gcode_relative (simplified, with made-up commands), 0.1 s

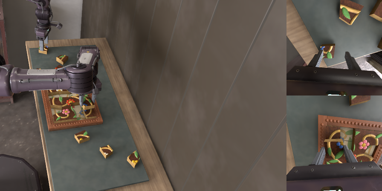R 486 -62 91, 0 0 -100, -99 -13 0, 52. L 377 446 73, 0 0 -100, -49 -87 1, 64. Base. Camera 96 -1156 1245, 40 63 -67, 91 -38 18

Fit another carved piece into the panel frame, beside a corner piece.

T1 G91 G1 X1.5 Y4.7 Z-3.3 A0.4 B0.1 C-2.4 S42.2
T2 G91 G1 X0.8 Y8.5 Z-4.3
